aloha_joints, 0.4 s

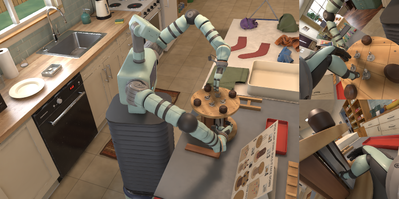R joints 80 49 -122 79 40 57 90, 481 -92 121, -39 88 -28, 91 40 0, 48, tips 12 9 104, 17 70 106, 3 70 105. L joints 128 45 -126 95 -17 49 87, 449 24 302, 1 0 -100, 18 98 0, 49, tips 13 -8 105, 18 -70 105, 4 -70 106. Torso joints 295. Base. Camera 414 -1307 1234, -21 77 -60, 98 19 -11
[2.242, 0.778, -2.190, 1.653, -0.303, 0.852, 1.519, 0.61, 0.013, -0.008, 0.105, 0.018, -0.070, 0.105, 0.004, -0.070, 0.106, 1.397, 0.850, -2.136, 1.387, 0.699, 0.989, 1.568, 0.60, 0.012, 0.009, 0.104, 0.017, 0.070, 0.106, 0.003, 0.070, 0.105, 0.295, 0.000, 0.000, 0.000]

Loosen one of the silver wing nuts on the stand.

[2.242, 0.778, -2.191, 1.653, -0.303, 0.852, 1.519, 0.61, 0.013, -0.008, 0.105, 0.018, -0.071, 0.105, 0.003, -0.070, 0.106, 1.392, 0.839, -2.105, 1.442, 0.752, 0.917, 1.537, 0.61, 0.012, 0.009, 0.104, 0.017, 0.070, 0.106, 0.003, 0.070, 0.105, 0.295, 0.000, 0.000, 0.000]
